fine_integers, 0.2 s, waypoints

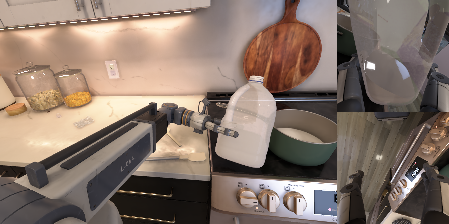R 664 -13 161, 0 0 -100, 0 100 0, 126, tips 0 -75 146, 12 74 147, -12 74 147. L 534 346 142, 64 -77 -5, -65 -58 49, 122, tips 0 76 144, 12 -63 149, -12 -64 148. Camera 213 7 483, 25 82 -51, 94 -34 -8
66359,-1277,16072,-1,-31393,22,12610,0,-7487,14559,1152,7361,14675,-1151,7361,14675,53357,34587,14181,17715,-3220,13130,12215,0,7572,14395,1152,-6310,14920,-1151,-6396,14843

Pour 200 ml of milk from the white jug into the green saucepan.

66330,-1278,16088,-1,-31404,3,12610,0,-7487,14559,1152,7360,14675,-1151,7360,14675,54768,31421,13835,17416,-3260,12475,10717,0,5171,14996,1151,-4140,15241,-1152,-2894,15044
